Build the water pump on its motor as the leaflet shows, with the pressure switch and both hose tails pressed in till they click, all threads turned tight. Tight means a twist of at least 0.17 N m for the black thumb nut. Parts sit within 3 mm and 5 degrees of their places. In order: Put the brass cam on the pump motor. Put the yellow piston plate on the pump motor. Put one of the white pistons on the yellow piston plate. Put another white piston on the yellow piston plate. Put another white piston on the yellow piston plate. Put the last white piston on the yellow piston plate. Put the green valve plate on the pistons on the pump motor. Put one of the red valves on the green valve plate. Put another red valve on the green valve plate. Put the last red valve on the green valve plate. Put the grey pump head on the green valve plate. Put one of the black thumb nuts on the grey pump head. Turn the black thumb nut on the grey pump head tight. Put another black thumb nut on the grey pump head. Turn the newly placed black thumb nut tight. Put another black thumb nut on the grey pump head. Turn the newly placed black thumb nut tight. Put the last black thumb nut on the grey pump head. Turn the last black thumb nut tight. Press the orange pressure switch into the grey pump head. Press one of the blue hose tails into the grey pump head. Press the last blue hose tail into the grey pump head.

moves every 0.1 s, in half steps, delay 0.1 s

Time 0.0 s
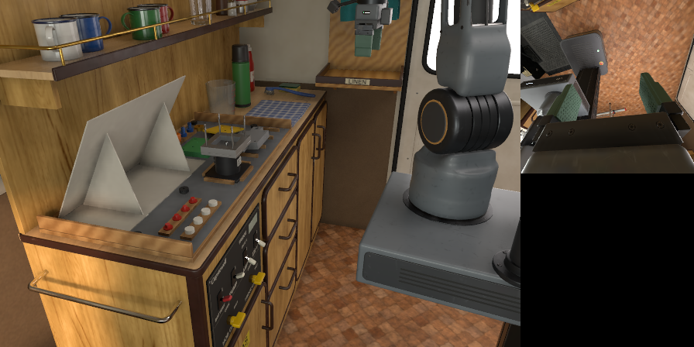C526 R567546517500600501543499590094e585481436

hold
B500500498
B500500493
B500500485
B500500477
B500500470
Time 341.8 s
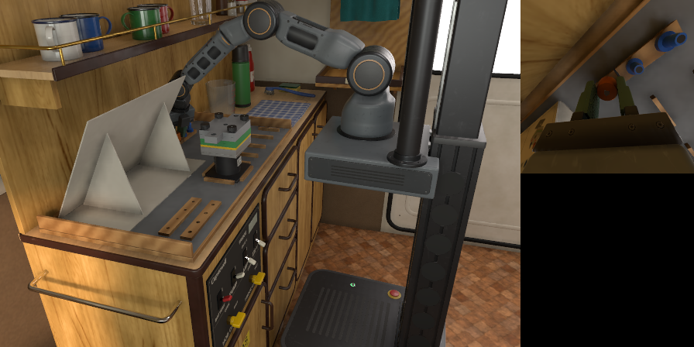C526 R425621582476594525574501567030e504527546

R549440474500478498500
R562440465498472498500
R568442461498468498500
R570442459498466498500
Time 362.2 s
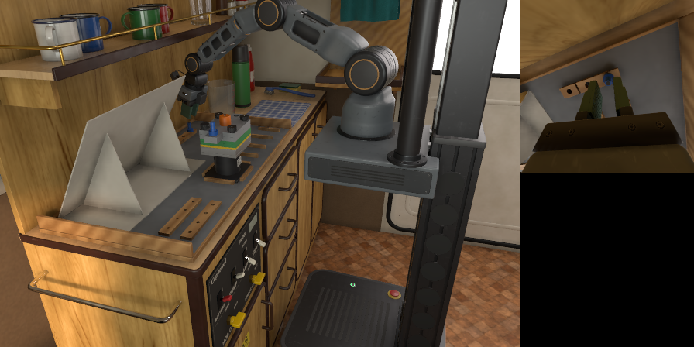C526 R433612606470594516547500588022e511524559

hold
hold
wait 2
R500518500
R500536500
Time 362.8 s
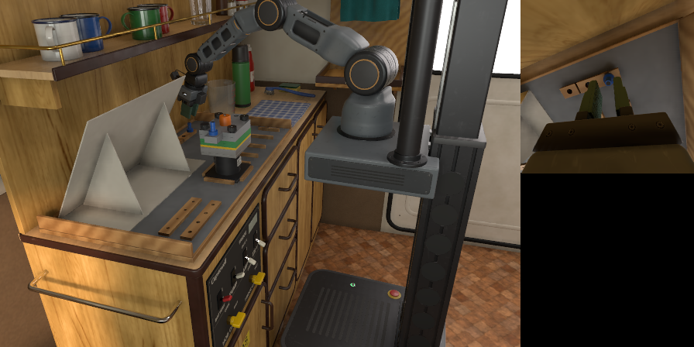C526 R433612606469594516547500588022e511524559

R500544500
R500540500
R500532500
R500524500
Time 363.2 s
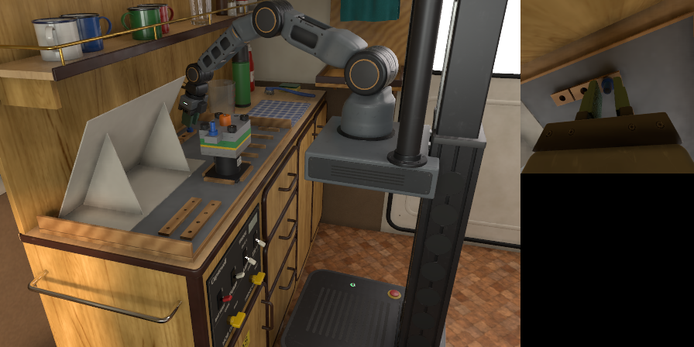C526 R433621606470594516547500588022e510529560

R500512500
R500504500
hold
hold
R500500500500500500486
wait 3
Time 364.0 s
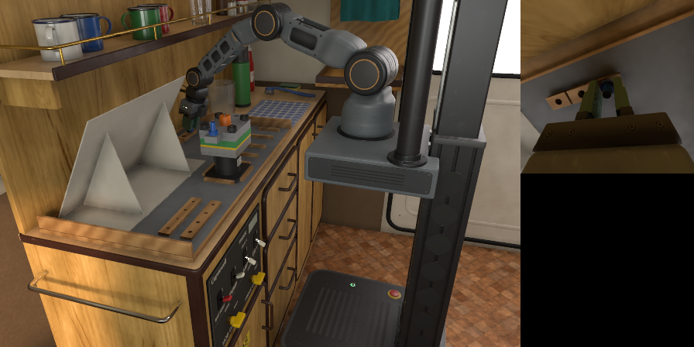C526 R433623606470594516547500588022e509531561

hold
hold
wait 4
R500490500
R500474500
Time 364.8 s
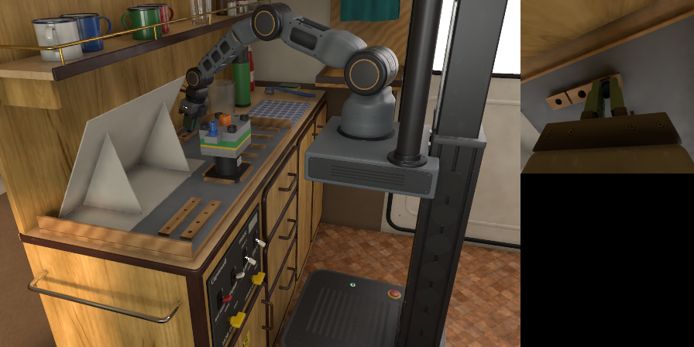C526 R433623606470594516547500588012e509531561

R509458488500498500500
R527448467500496500500
R542442446500494500500
R553444431500492500500
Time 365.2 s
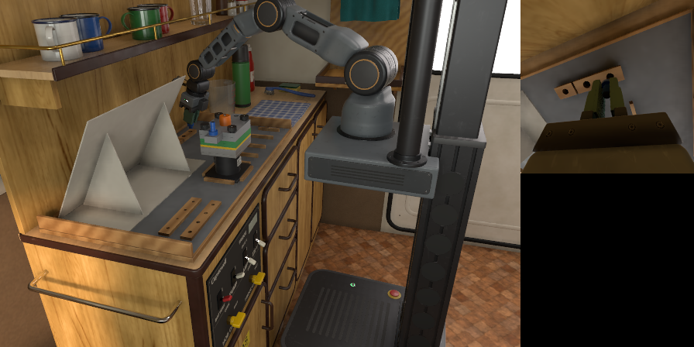C526 R435615603469594516546500589012e512523558

R559448423500492500500
R560450421498492498500
R560450421498492498500
R561450423498492498500
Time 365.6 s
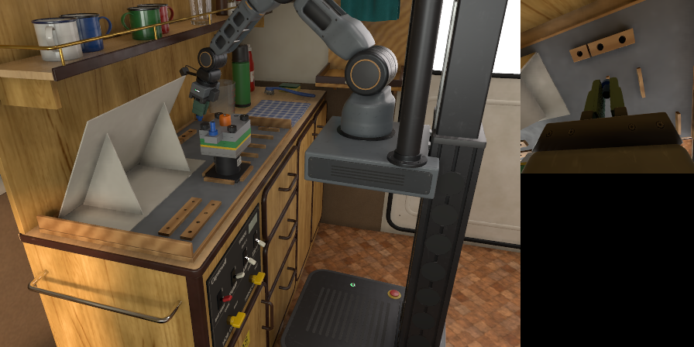C526 R447604588468594514541500591012e521504549

R561450423500490498500
R560452421500490498500
R560454419500490500500
R562456419498486500500
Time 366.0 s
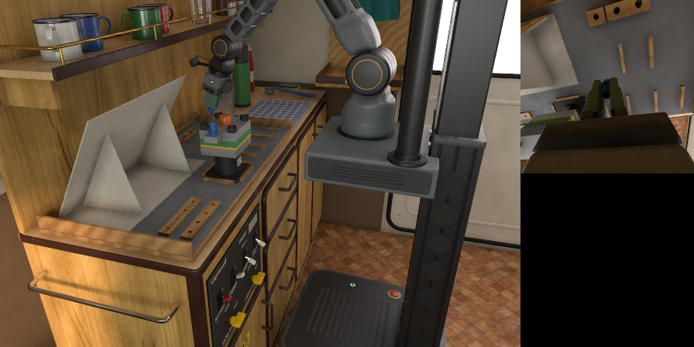C526 R460593571467594512535500594012e535491539

R562460419498482498500
R562466417500480498500
R557472423500480500500
R547480436498482500500
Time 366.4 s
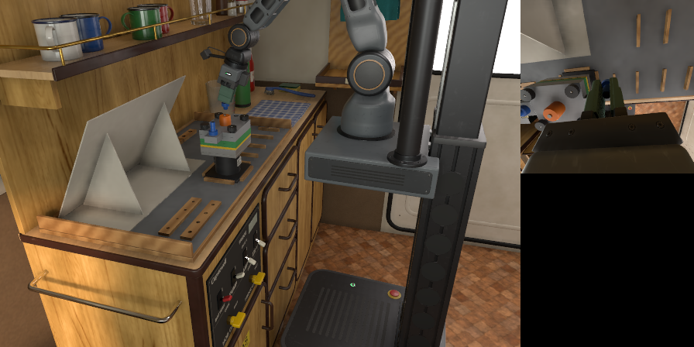C526 R473584553466594508523500597012e551483529

R532488456498486500500
hold
R502500496
R498500500
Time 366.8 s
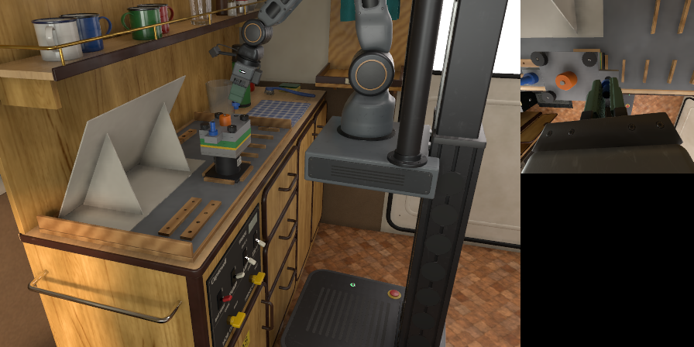C526 R481581544465594505514500599012e561481525

hold
hold
hold
hold
R500514500500500498500
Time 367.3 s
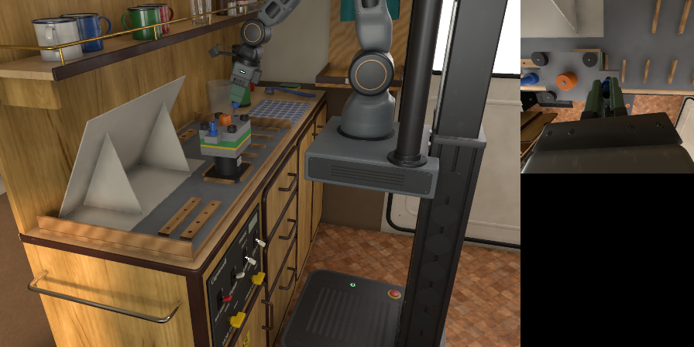C526 R480582544465594505514500599012e561481525

R500526500
R500526500
R502518500
R502514500
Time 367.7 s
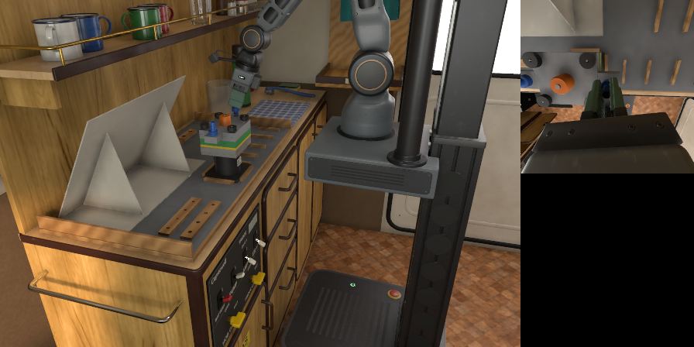C526 R480586544466594504514500599012e557481526

R500512500
R500510500
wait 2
R498508502
R496506502
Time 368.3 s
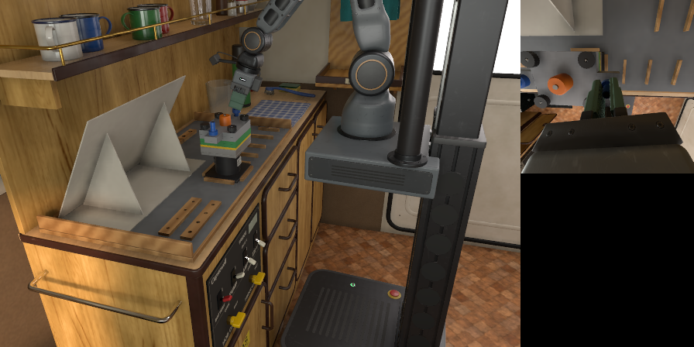C526 R480587544466594505514500599012e556481526

R496506500
R498504498
R502498496
R504498498
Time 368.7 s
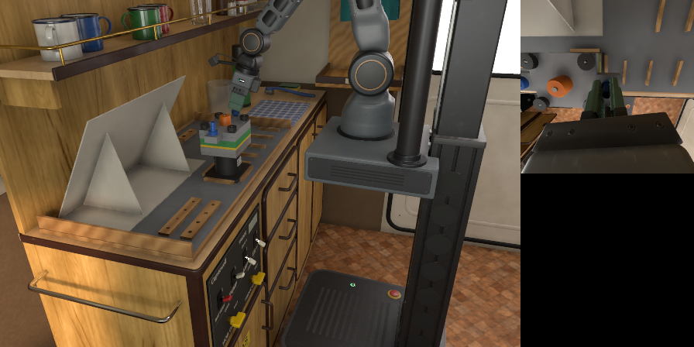C526 R480588544466594505514500599012e556482526

R504500498
R506500500
R506500502
R504500504
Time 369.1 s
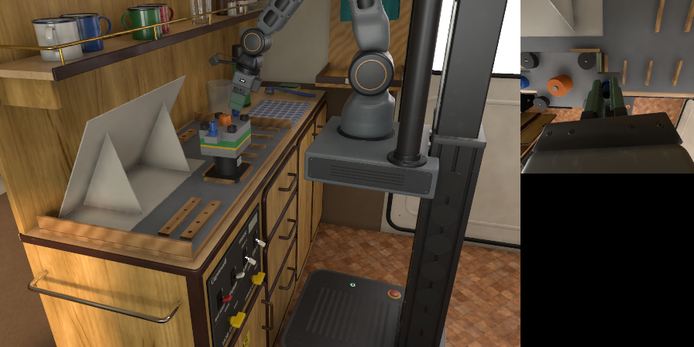C526 R480587543465594505514500599012e556481526

R502500504
R500500502
R498500502
R498500500
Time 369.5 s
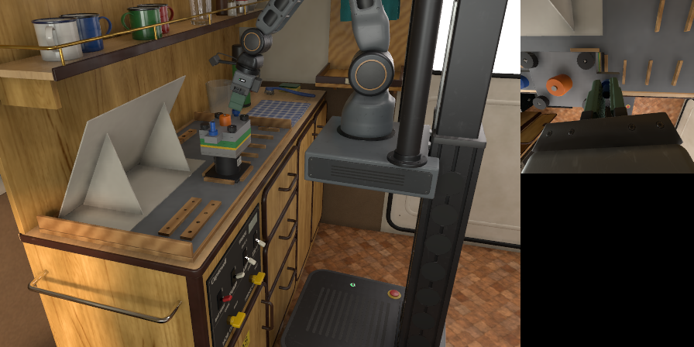C526 R480587544466594504514500599012e556482526

R500502500
R502504498
hold
hold
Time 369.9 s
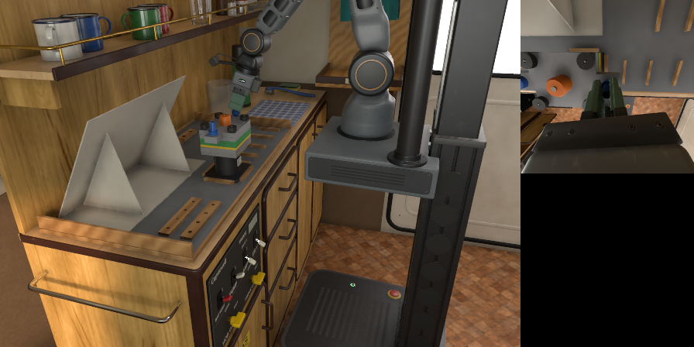C526 R480588544466594505514500599012e555482527

R502500500
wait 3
R500500500
hold
hold
R500508500
R500516500
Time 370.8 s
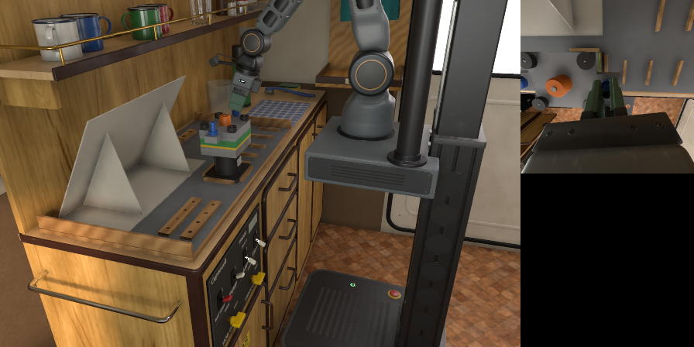C526 R480588544466594505514500599012e555482527

R500520500
R502522500
R502530500
R502536500
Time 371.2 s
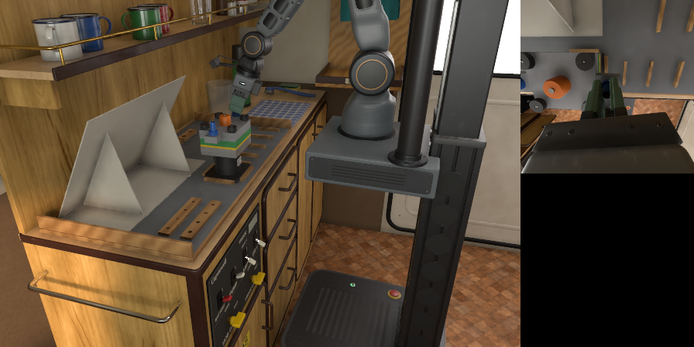C526 R480590544465593505514500599012e554482527

R502536500
hold
hold
R502526500
R502516500
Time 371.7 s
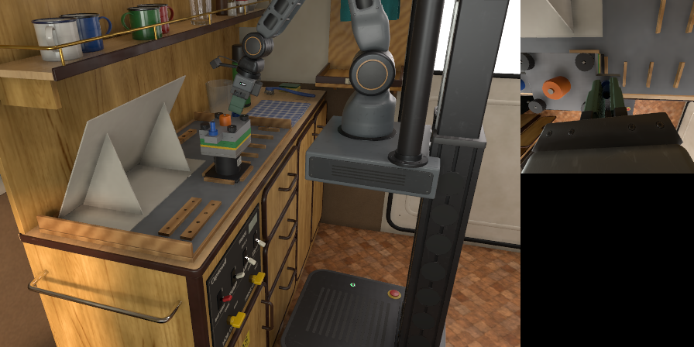C526 R480590544463593505514500599012e554482527

R502506500
R502496500
hold
R502494500
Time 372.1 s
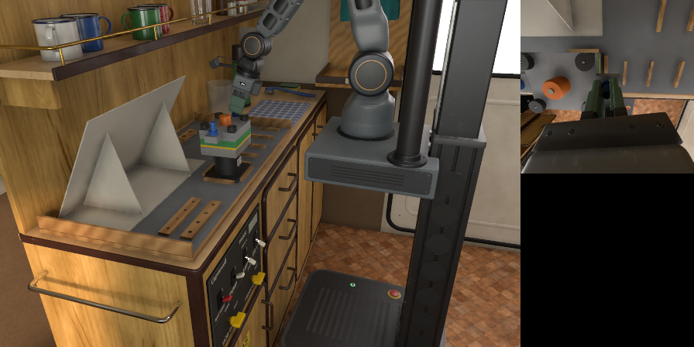C526 R480590544465594505514500599012e554482527

hold
hold
R502494500500500498538
hold
hold
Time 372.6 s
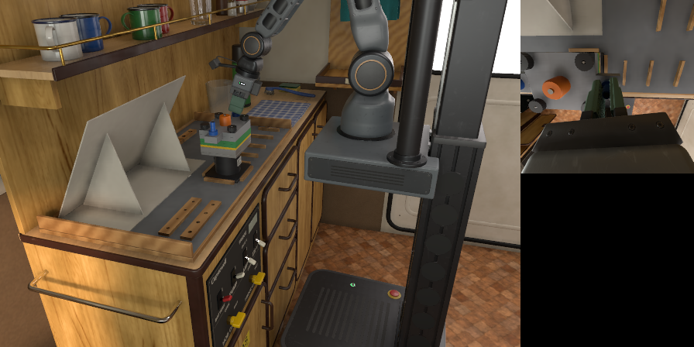C526 R480590544466594505514500599012e554482527

hold
hold
hold
hold
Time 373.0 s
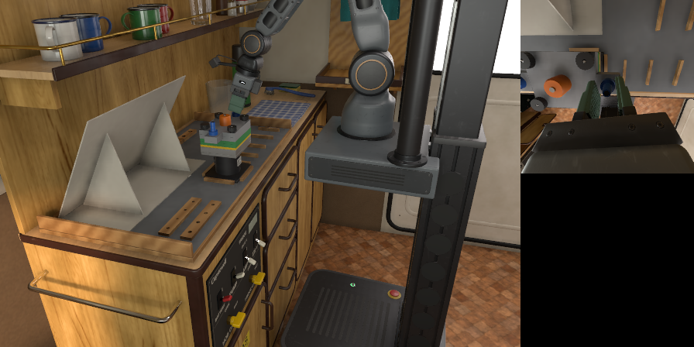C526 R480589544466594505514500599032e555482527

R500502500
hold
hold
hold
hold
